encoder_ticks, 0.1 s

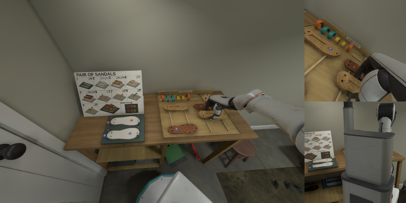R joints -14 4 115 26 38 -67, 569 215 843, 1 0 -100, 70 71 1, 27, tips 22 32 177, 22 100 178, 9 61 99, -14 57 89, -30 56 80. Torso joints 328. Base. Head 43 46. Camera 0 212 1395, 51 47 -72, 68 -73 0
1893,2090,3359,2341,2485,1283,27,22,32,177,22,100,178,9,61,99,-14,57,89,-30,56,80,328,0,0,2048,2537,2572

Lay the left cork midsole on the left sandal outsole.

1888,2066,3338,2290,2525,1324,12,23,60,170,25,73,171,9,61,95,-14,58,85,-29,57,77,328,0,0,2048,2536,2572
